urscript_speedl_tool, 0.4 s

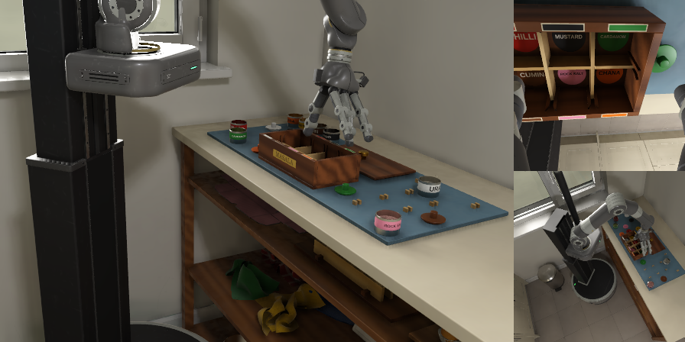R 194 388 1410, -9 98 -18, 48 -12 -87, 152, tips 0 -88 178, 30 118 162, 0 88 179, -30 119 162. Base. Camera 516, 1 33 94, 100 -4 0

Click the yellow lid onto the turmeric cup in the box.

speedl(in_tool([0.005, -0.009, -0.002, 0.01, 0.02, -0.04]), a=5)
rq_move(20)
set_thumb([0.000, 0.028, 0.001])
set_index([0.000, 0.009, -0.005])
set_middle([0.000, -0.031, 0.001])
set_ring([0.000, 0.007, -0.005])
set_base([0.000, 0.000, 0.000])
